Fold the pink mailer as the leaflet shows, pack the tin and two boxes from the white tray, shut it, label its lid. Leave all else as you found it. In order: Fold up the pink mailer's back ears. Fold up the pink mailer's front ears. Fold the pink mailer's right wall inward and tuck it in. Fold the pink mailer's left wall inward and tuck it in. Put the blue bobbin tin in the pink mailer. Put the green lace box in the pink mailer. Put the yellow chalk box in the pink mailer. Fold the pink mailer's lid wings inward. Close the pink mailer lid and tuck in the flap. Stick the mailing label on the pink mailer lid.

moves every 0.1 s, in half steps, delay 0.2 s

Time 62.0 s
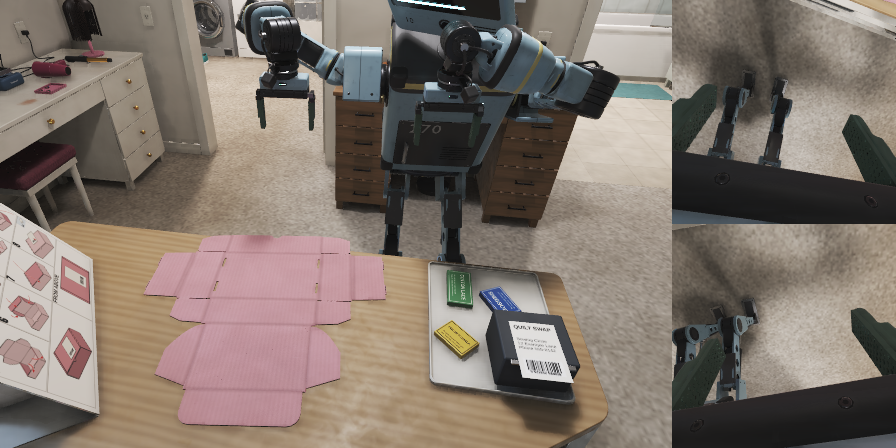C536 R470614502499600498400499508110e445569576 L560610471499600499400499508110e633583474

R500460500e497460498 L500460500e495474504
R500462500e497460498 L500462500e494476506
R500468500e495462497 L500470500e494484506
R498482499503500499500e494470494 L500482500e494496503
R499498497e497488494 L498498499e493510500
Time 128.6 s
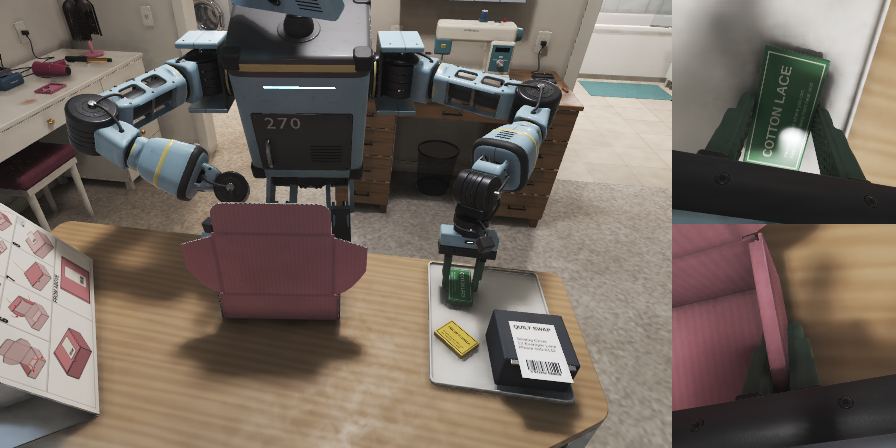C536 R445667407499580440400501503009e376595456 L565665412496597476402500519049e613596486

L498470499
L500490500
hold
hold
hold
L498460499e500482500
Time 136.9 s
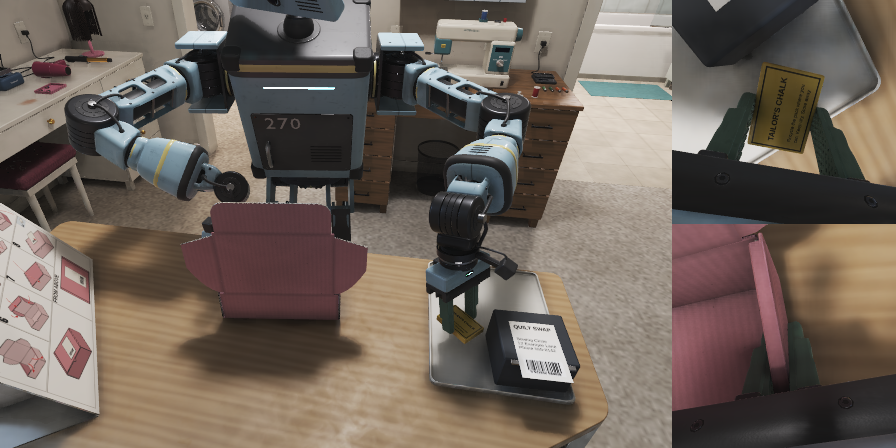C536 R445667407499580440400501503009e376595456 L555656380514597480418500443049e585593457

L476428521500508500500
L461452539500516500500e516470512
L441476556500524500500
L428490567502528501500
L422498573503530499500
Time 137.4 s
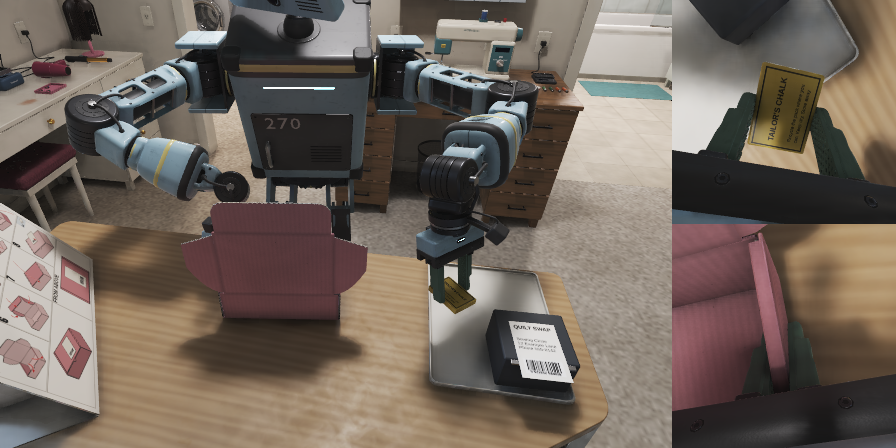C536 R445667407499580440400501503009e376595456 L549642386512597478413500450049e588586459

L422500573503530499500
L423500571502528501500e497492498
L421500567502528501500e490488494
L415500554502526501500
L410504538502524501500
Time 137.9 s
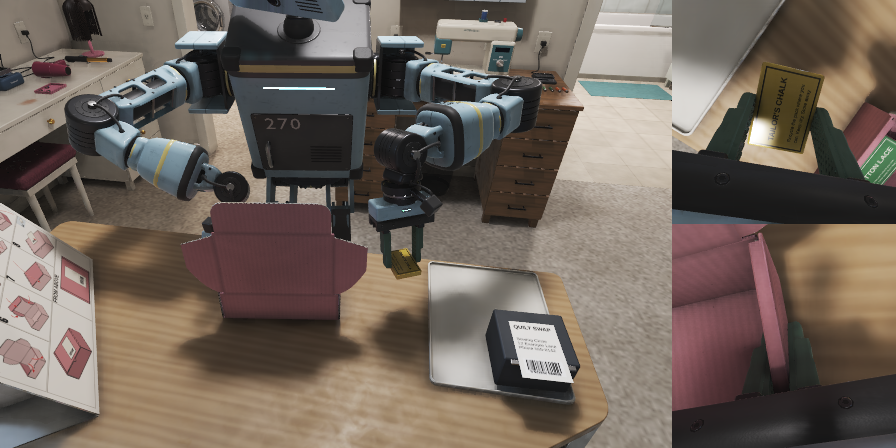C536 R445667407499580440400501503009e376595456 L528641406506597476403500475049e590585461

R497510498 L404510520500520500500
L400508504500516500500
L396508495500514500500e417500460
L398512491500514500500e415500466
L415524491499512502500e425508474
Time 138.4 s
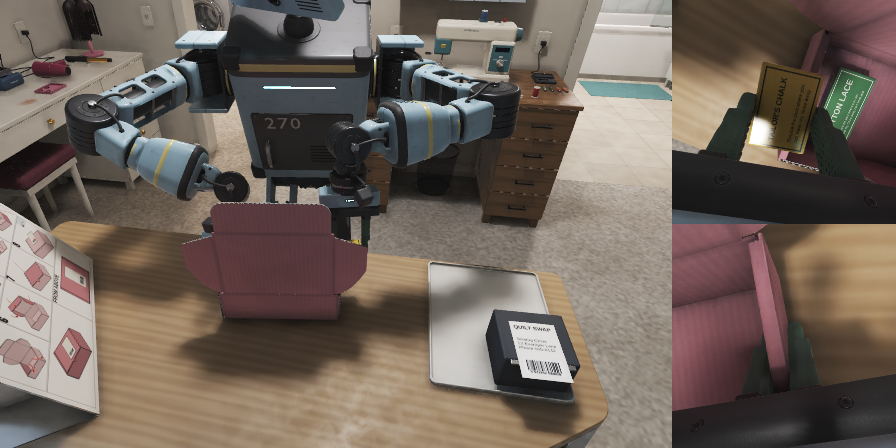C536 R445667407499580440400501503009e376595456 L503642413502597476400500494049e577585453

L434540494499508502500e443522483
L462566498e465538489
L482580499500502500500e482542494
L496568500
L500544500499502502510
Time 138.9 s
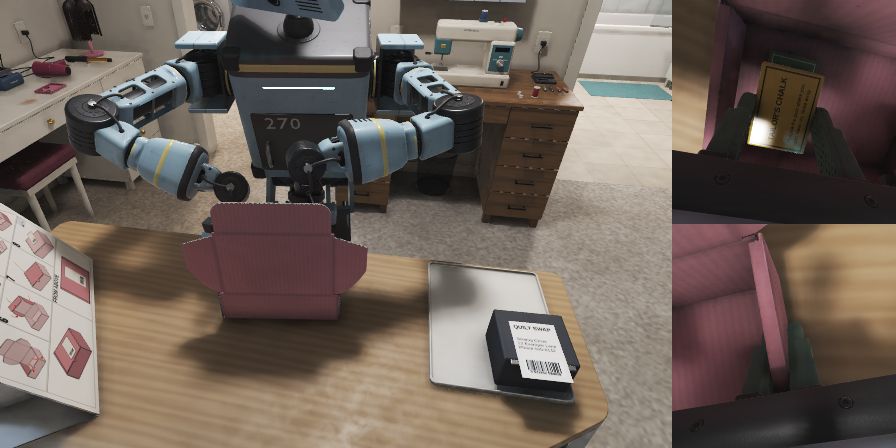C536 R445667407499580440400501503009e376595456 L485654412500597476400500502049e559589447

L500522500
L501508498500500500505
hold
L500494500
L501454503
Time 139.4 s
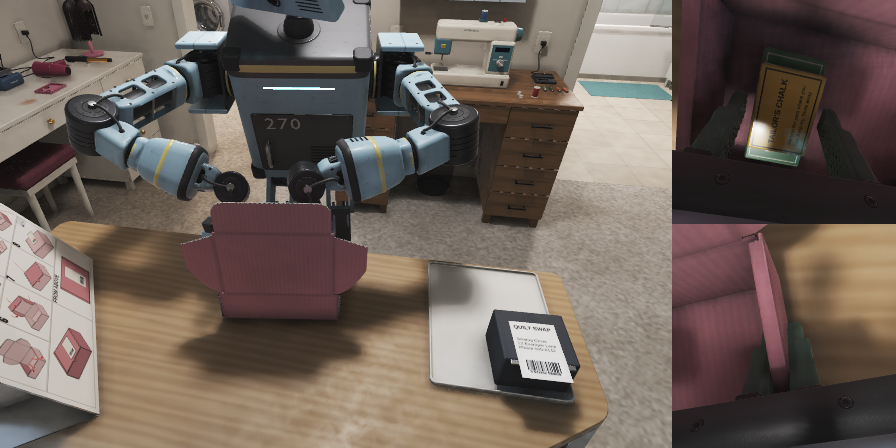C536 R445667407499580440400501503009e376595456 L484662412499597476400500503062e558595446

L502416504502498501500
L515414502505488508500e530456508
L531438502510476518492
L550462502516462528500
L563480500523454537489
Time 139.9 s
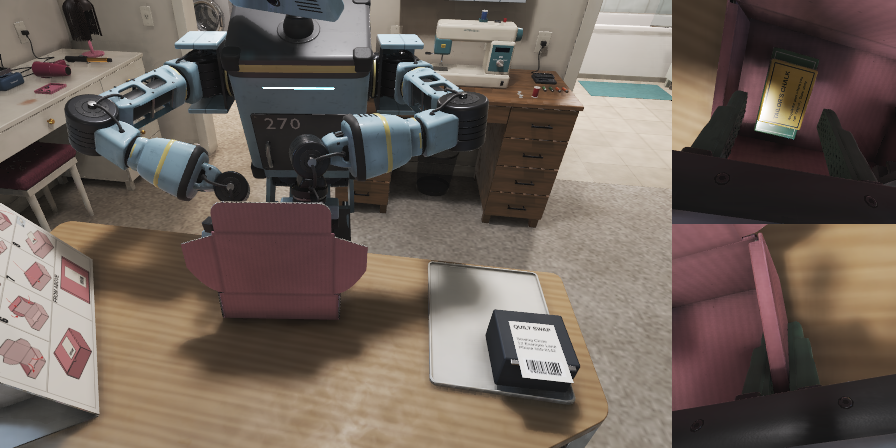C536 R445666407499580440400501503009e376595456 L487646413497598478400496497062e561588447

L568488498523450539500
L565490496522450538495
L559492495524452535500
L553492492526454534494e558516539
L550494483532452533500
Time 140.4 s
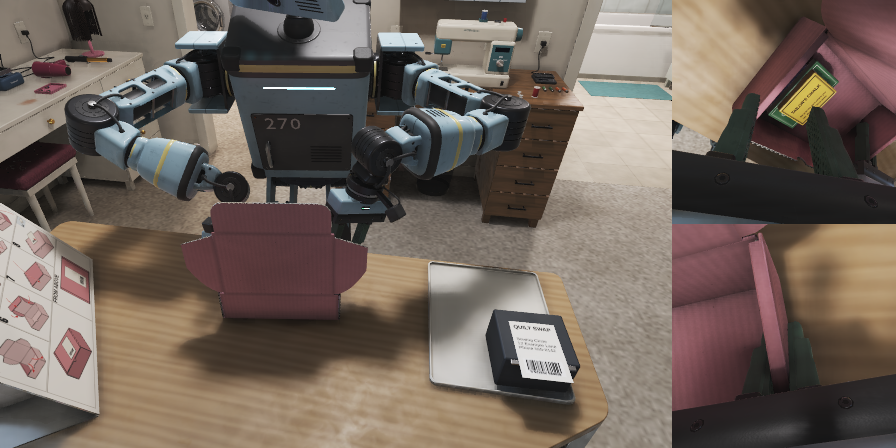C536 R445667407499580440400501503009e376595456 L504641412470595490418469452042e584592456

L546494476535452532495
L542496472539450532500
L539496465542450532495
L536496459544450533500
L530498453544452533497
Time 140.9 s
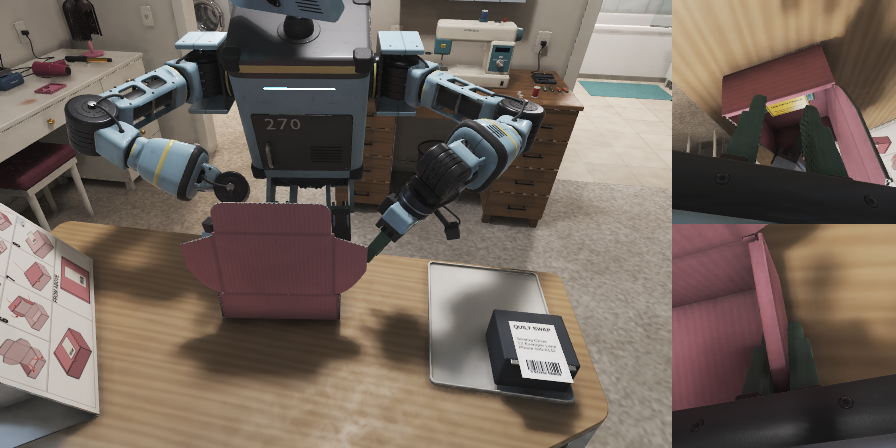C536 R445667407499580440400501503009e376595456 L516639407445583500459473413026e596598465

L517498447538462527500
L501500443526476520497
L482502432513490513500e439502455
L471502423505500508500
L475500444500504504500
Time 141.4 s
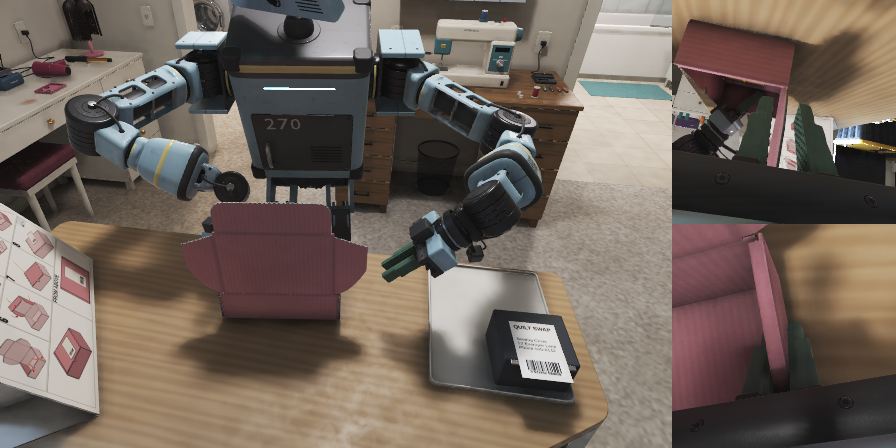C536 R445667407499580440400501503009e376595456 L521638393425566504495499400020e593604463

hold
hold
hold
L461502503
L432502509499498497512
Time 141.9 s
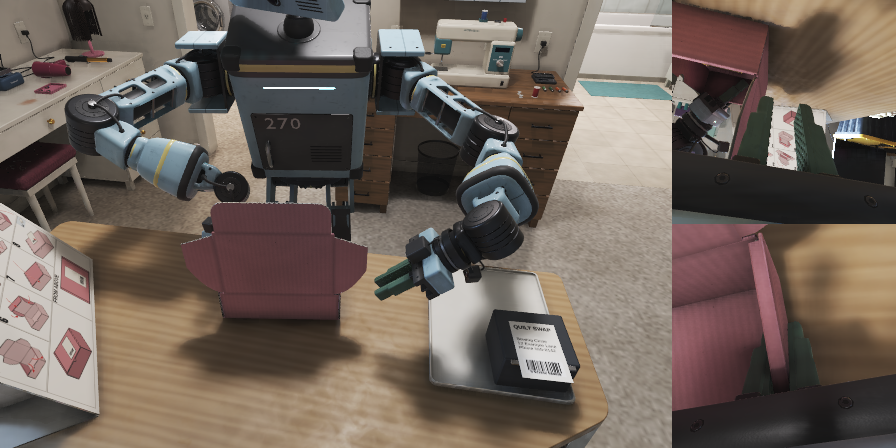C536 R445666407499580440400501503009e376595456 L517638384423564506493500400020e580603455

L444502528
L482500543500500500528
L496502539
L486500529501500503514
L469500521e507498504
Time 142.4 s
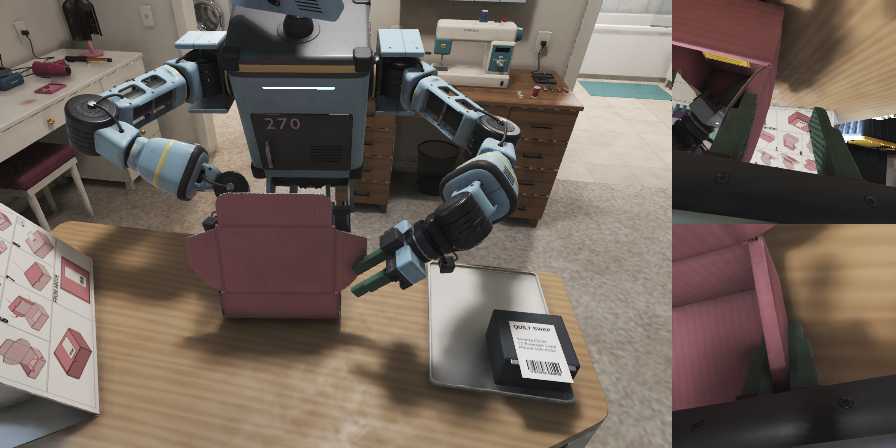C536 R445666407500580440400501501009e376595456 L508639390424565505494500400050e582604457

L457500519e498494496
L449500512
L446498505500500500486
L446498496
L452500488500500500474
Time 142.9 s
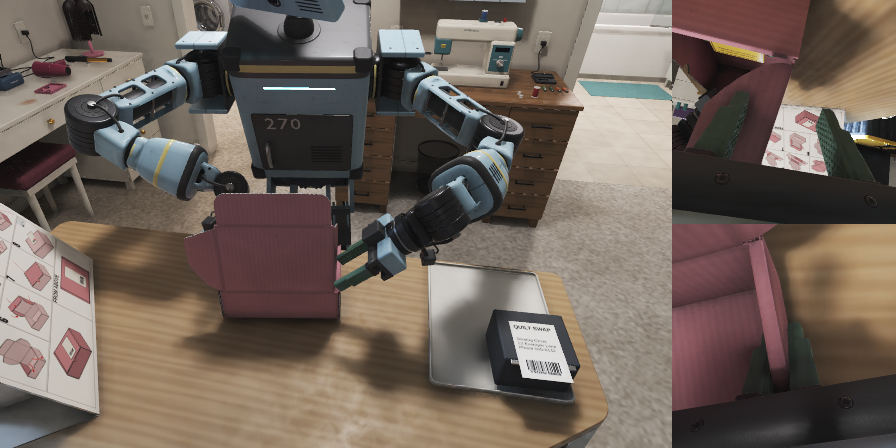C536 R445666407499580440400501503009e375595456 L499639395424564505494500400059e584604457

L461502487
L473500491500500500481
L484500495
L494500499500498500487
L497502501
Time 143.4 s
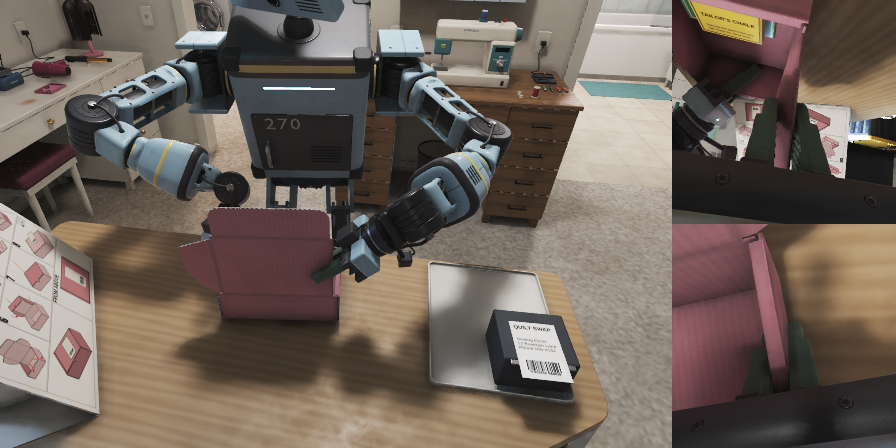C536 R444667407498581441400501504009e376595456 L489639394424565506493500400013e576604453

hold
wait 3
R499502497495498501510
R501498498495498501517
R501492498493496500500
R501484503497498501500 L497498501
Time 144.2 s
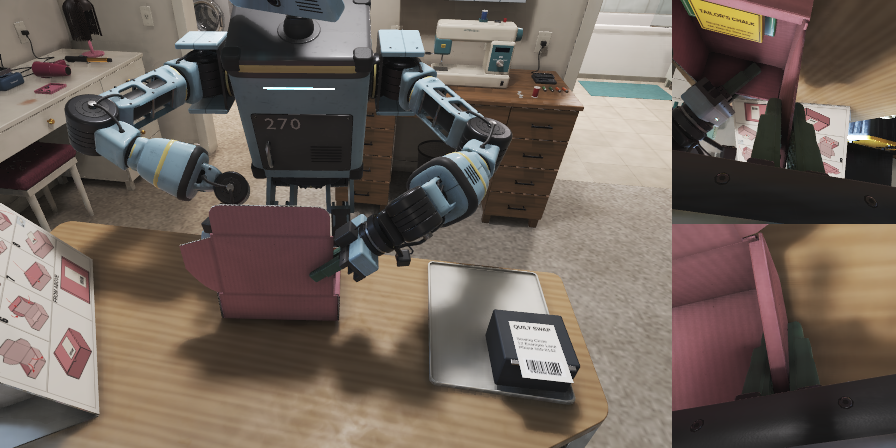C536 R445667407498580441400501503013e376595456 L489639394424565505494500400007e576604453

R500452516511500502500e494462503
R499422530525500501503e491438507
R496420530531504495500e483440513
R489434526530512488503
R482448515533526475500
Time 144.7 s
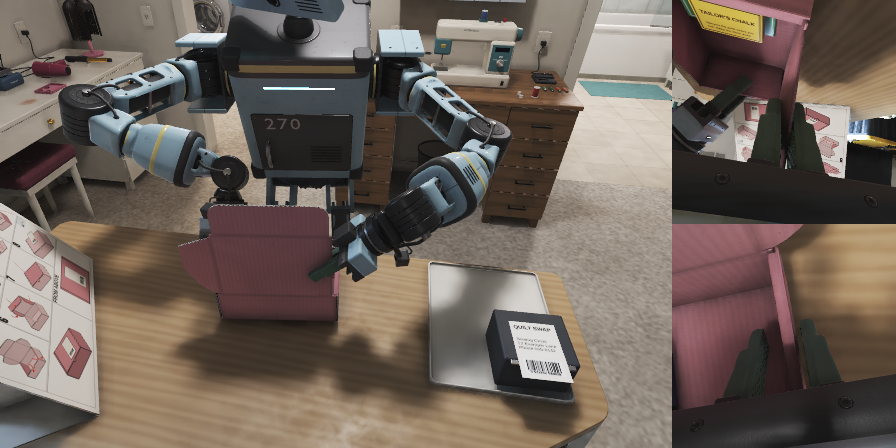C536 R445656410499584446400500502029e374588457 L488638394424565505494500400007e576604453

R474456508536538463503
R473464503536542459500
R472470500533542459500
R473474498532542461500
R473474495532542461500
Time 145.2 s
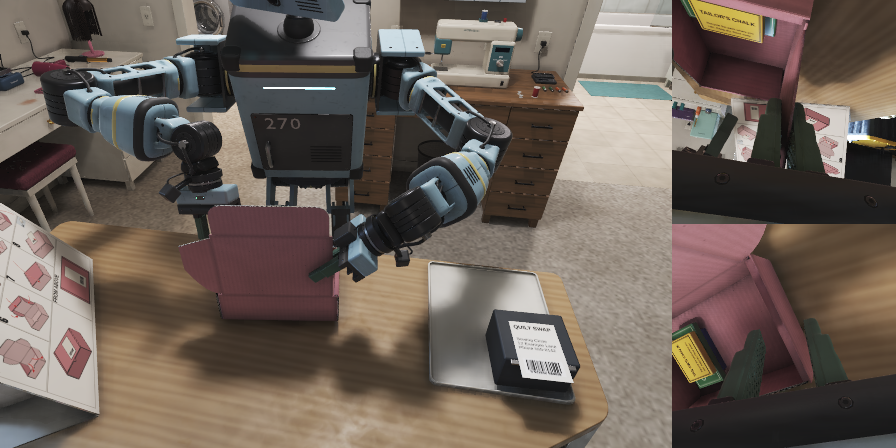C536 R440642414514595473407522529035e365583464 L488639394424565505494500400007e576604453

R471480490534542462500e471512525
R471482486535542465500e475510523
R472486484535544465500
R472488481535544467496
R470492476536542470500
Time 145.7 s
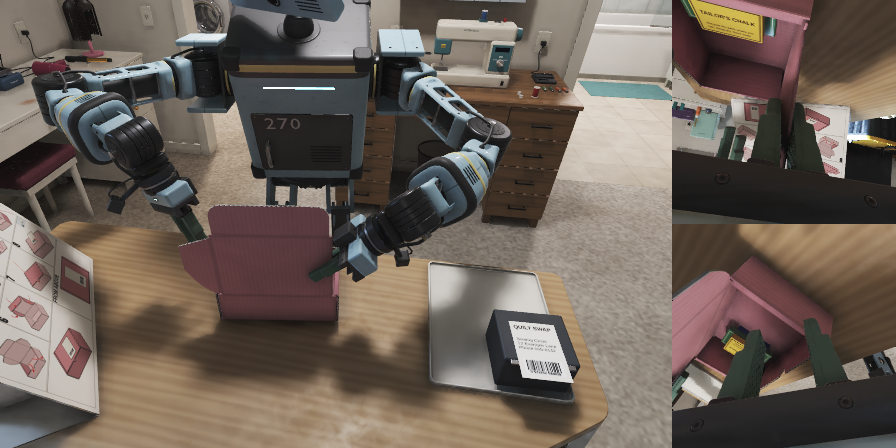C536 R433635412541591492437534570035e356587471 L488639394424565505494500400007e576604453

R471496471536542470495
R470496464540542468500
R473494456541542466497
R485494450533534468500
R499490446523522469497
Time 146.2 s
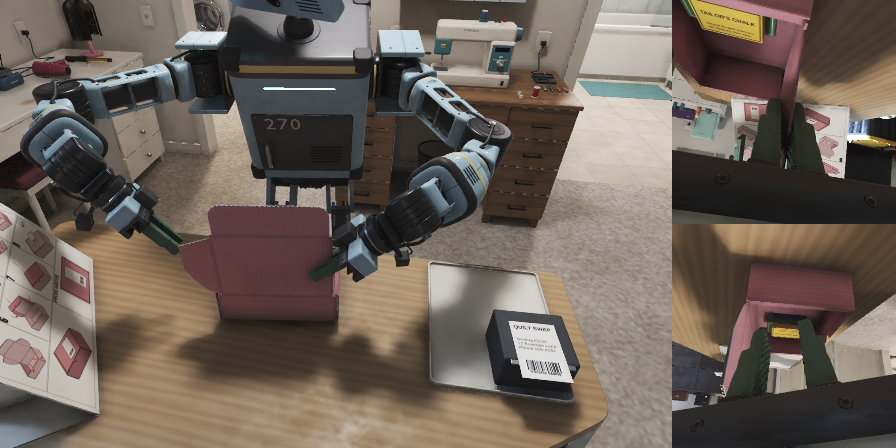C536 R424633405565576500480517597026e354593473 L488639394424565505494500400007e576604453

R517488440513508470500e549516457
R526484432505498473500
R524488447501496479500
R512496475499498490500
hold
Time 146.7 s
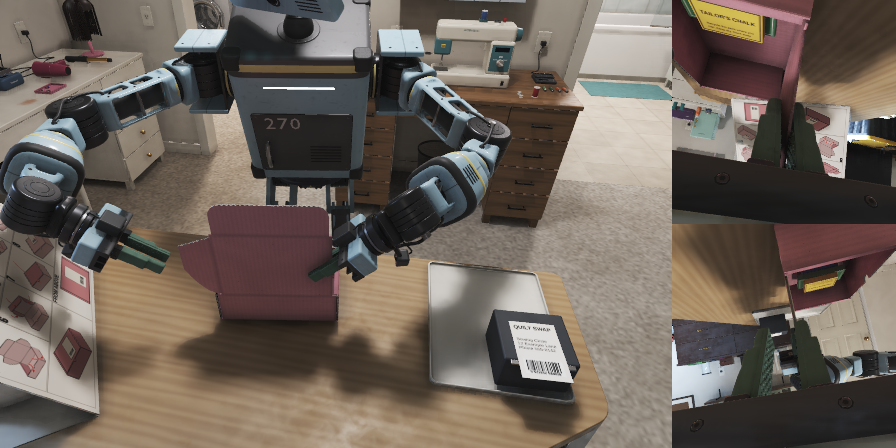C536 R425629389584554502498500600020e365598463 L488638394424565505494500400007e576604453

hold
hold
hold
hold
R501502503
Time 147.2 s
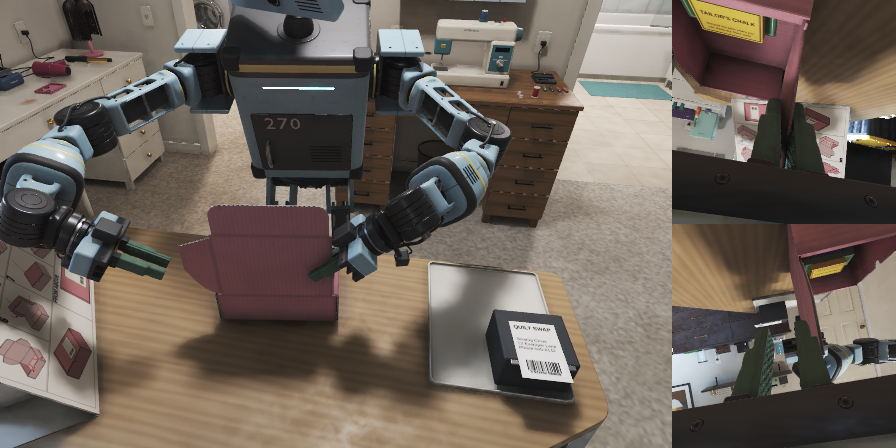C536 R426629386587550502497500600020e369599461 L488639394424565505494500400007e576604453

hold
hold
R505500499
R535500500
R562500502500500500512
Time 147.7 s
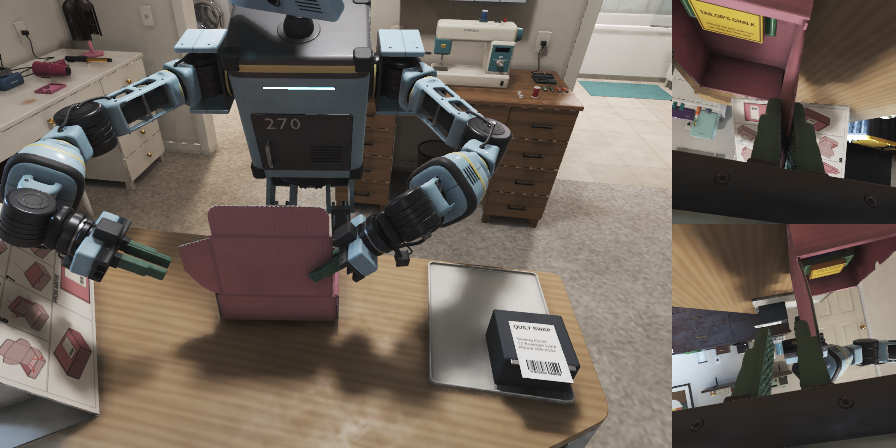C536 R426629386587550502497500600020e369599461 L488639394424565505494500400007e576604453

R548500521
R519500539500500500529
R507500539
R514500531500500500515
R530500524e489494507
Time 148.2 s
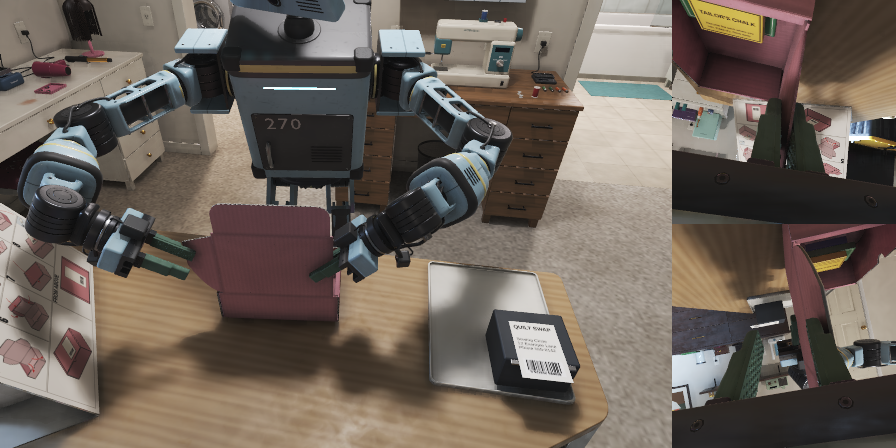C536 R436629390586550502497500600045e367600462 L488639394424565506492500400007e576604453

R540502519e499496502
R547500511e509498493
R550500506501498498486e517500487
R550502497
R549498487500500500474
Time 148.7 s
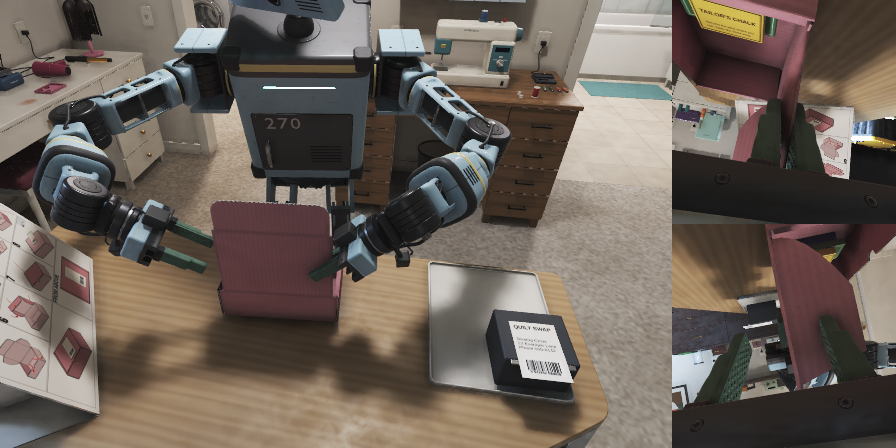C536 R444629395586550502498500600060e364600464 L488639394424565506492500400007e576604453

R538500487
R526500492498502499481
R514500496
R507500500500500500487
hold
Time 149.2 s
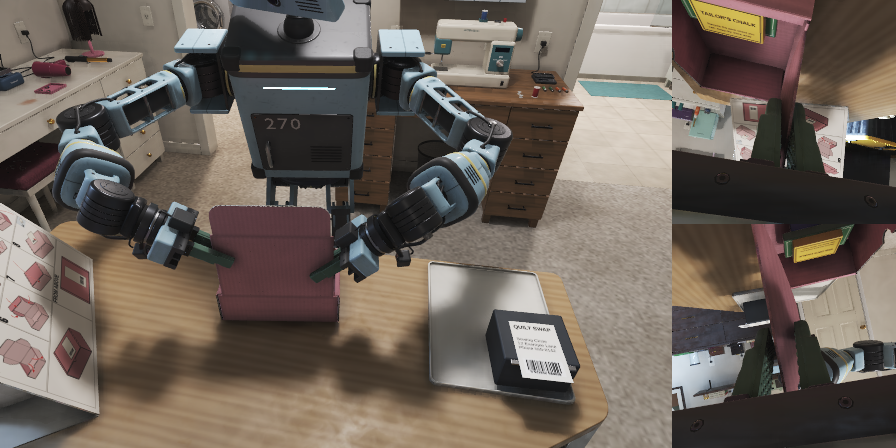C536 R454629394587550502497500600013e370600460 L489639393424565504494500400007e576604453

R505500503
hold
hold
hold
L498500499500500500511
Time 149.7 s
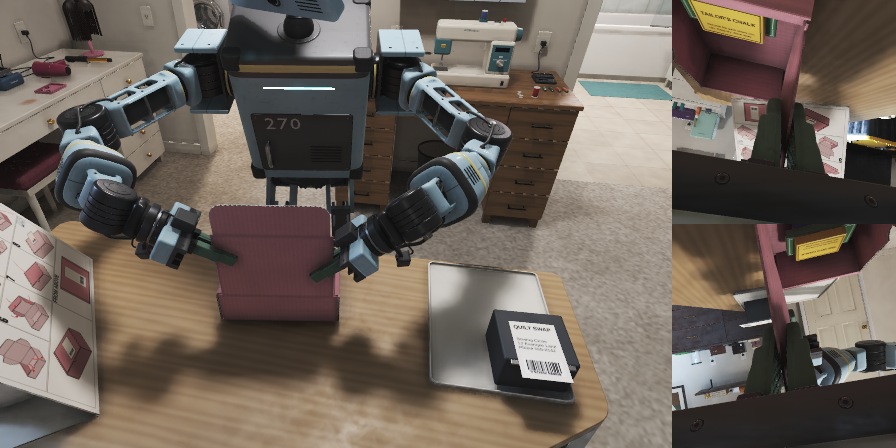C536 R455629394587550502498500600007e371600460 L489639394424565505494500400007e576604454

L499500497500500500529
hold
L506500497499500502518
L528500500
L556500503500498500500
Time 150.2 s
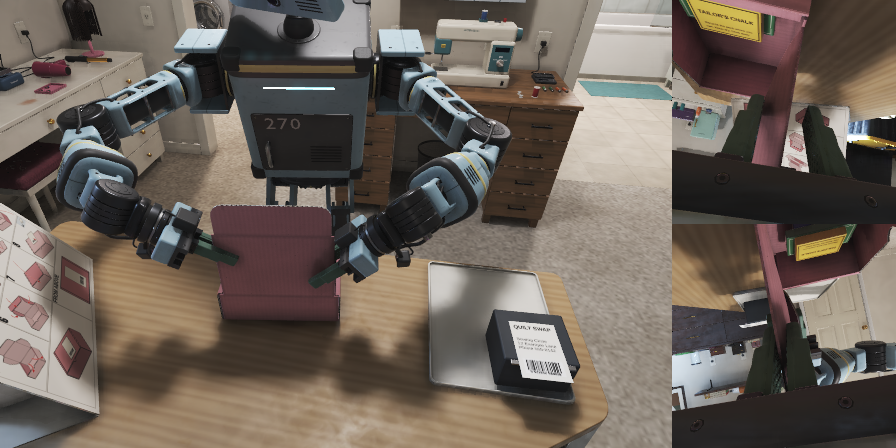C536 R455629394586550502498500600007e371600460 L489639393424565505494500400036e576604453

L581496501
L591486495501500498489e542486523
L571454486501498494500
L540420479501496491490
L516404477500496488500
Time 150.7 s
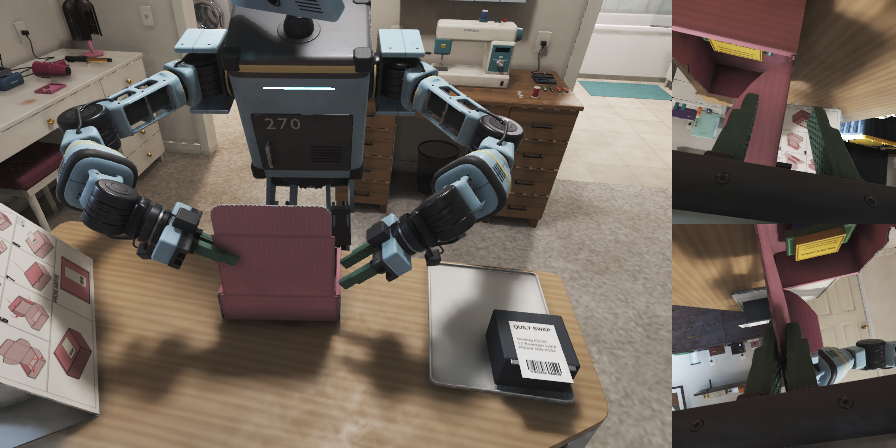C536 R455629394587550502497500600007e371600460 L505638393424565504494500400036e585604458

L500402477499496486495
L474410473500496488500
L448424474500498493500e438444471
L425440477499498495500
L410450480499498495500
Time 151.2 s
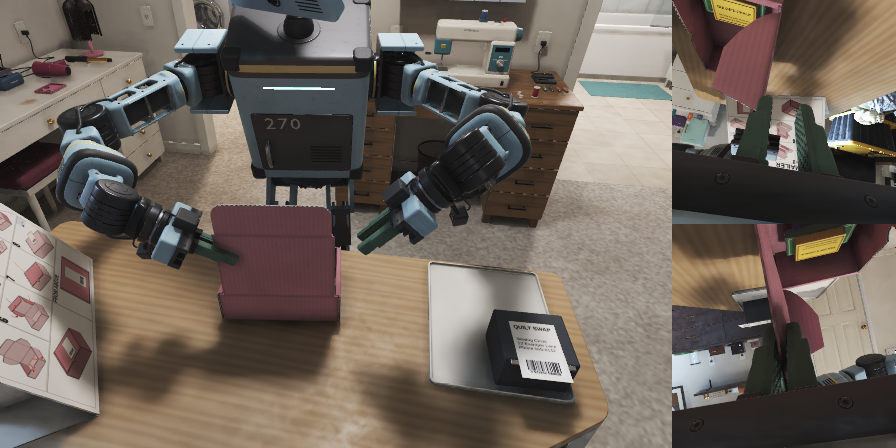C536 R455629394587550502497500600007e371600459 L508614387431572501498500400021e579589454

L399472490
L392488499
L390496502e423488485
L390498502498500499503e417486491
L389498504e409490493
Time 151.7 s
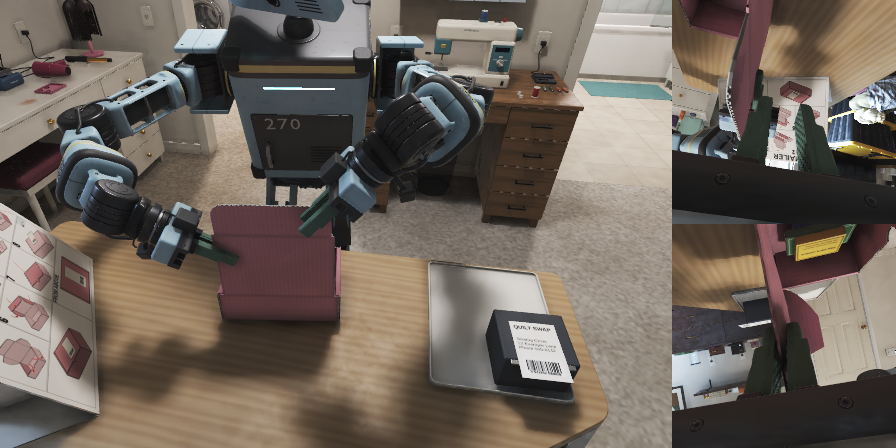C536 R455629394587550502497500600007e371600459 L483603383433574501499501400021e558581447

L396500504e409496497
L436500502e442498501
L478496501499500502500e483496502
hold
hold
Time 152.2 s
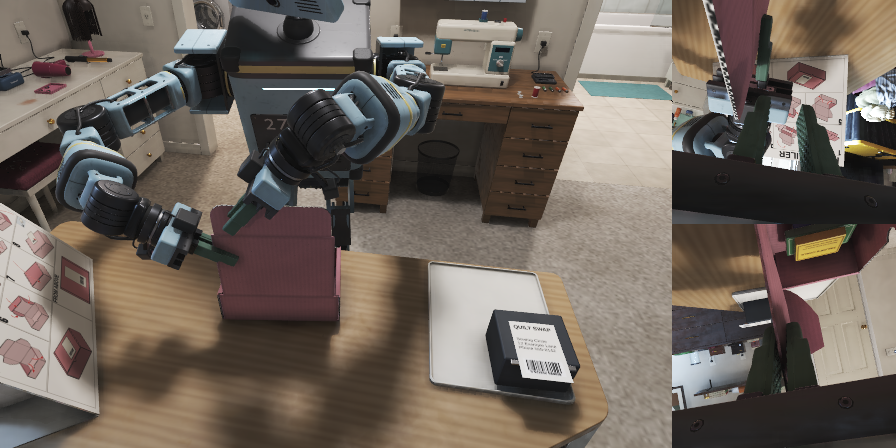C536 R455629394587550502497500600007e371600459 L457603384434575502498501400024e536579446

hold
hold
hold
hold
L500500500
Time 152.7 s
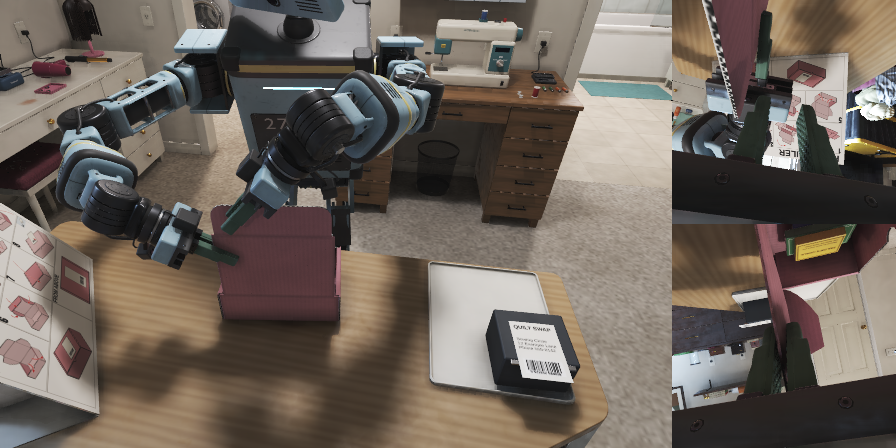C536 R455629394587550502497500600007e371600459 L457603384433574501498500400024e537578446

hold
L500500504500500500504
L503500515
L504504525500500500514
L502508532
L501514531500502500510
L499524530
